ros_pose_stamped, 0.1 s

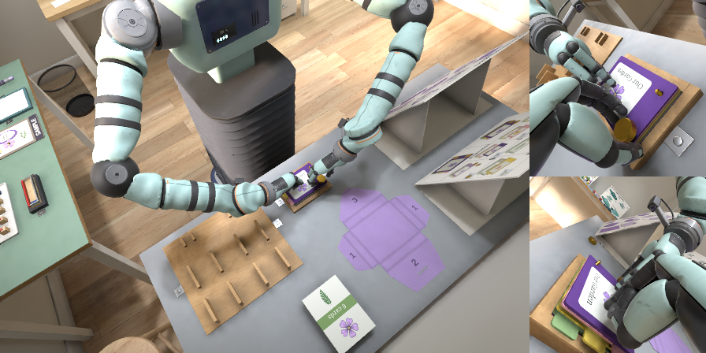R 386 -54 32, 4 42 -91, 8 90 42, 0, tips 18 37 68, 14 42 105, 5 37 63. L 411 28 37, 0 2 -100, 16 99 2, 35, tips 13 -16 105, 20 -64 105, 6 -64 105. Base. Camera 714 -303 819, -45 22 -86, 57 82 -9
right_pose: {position: {x: 0.3856, y: -0.0537, z: 0.0324}, orientation: {x: 0.043, y: 0.975, z: 0.217, w: 0.011}}
right_gripper: {position: 0.0000}
right_thumb: {thumb_x: 0.0179, thumb_y: 0.0372, thumb_z: 0.0676}
right_index: {index_x: 0.0141, index_y: 0.0420, index_z: 0.1051}
right_middle: {middle_x: 0.0052, middle_y: 0.0365, middle_z: 0.0625}
left_pose: {position: {x: 0.4109, y: 0.0276, z: 0.0373}, orientation: {x: -0.079, y: -0.997, z: -0.008, w: 0.001}}
left_gripper: {position: 0.0349}
left_thumb: {thumb_x: 0.0130, thumb_y: -0.0164, thumb_z: 0.1046}
left_index: {index_x: 0.0204, index_y: -0.0636, index_z: 0.1052}
left_middle: {middle_x: 0.0056, middle_y: -0.0642, middle_z: 0.1050}
base: {forward: 0.0000, left: 0.0000, turn_left: 0.000}

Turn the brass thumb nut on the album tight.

right_pose: {position: {x: 0.3852, y: -0.0540, z: 0.0300}, orientation: {x: 0.043, y: 0.975, z: 0.216, w: 0.010}}
right_thumb: {thumb_x: 0.0182, thumb_y: 0.0378, thumb_z: 0.0677}
right_index: {index_x: 0.0132, index_y: 0.0458, index_z: 0.1054}
right_middle: {middle_x: 0.0053, middle_y: 0.0363, middle_z: 0.0628}
left_pose: {position: {x: 0.4112, y: 0.0272, z: 0.0367}, orientation: {x: 0.023, y: -1.000, z: -0.005, w: 0.001}}
left_gripper: {position: 0.0356}
left_thumb: {thumb_x: 0.0131, thumb_y: -0.0166, thumb_z: 0.1046}
left_index: {index_x: 0.0199, index_y: -0.0639, index_z: 0.1053}
left_middle: {middle_x: 0.0055, middle_y: -0.0650, middle_z: 0.1049}
base: {forward: -0.0001, left: -0.0001, turn_left: 0.000}
